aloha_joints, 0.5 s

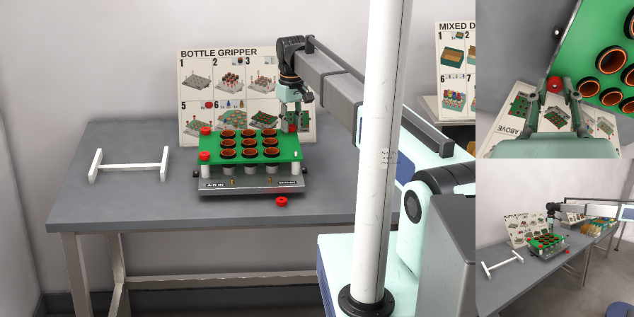R joints -14 89 175 175 0 -89 168, 837 194 112, 0 0 -100, -44 90 0, 29. Torso joints 698. Camera -847 385 923, 88 -2 -48, -4 -100 -3
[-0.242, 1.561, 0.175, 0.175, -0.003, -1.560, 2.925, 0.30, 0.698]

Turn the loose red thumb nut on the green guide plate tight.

[-0.242, 1.561, 0.175, 0.175, -0.003, -1.560, 2.817, 0.46, 0.698]
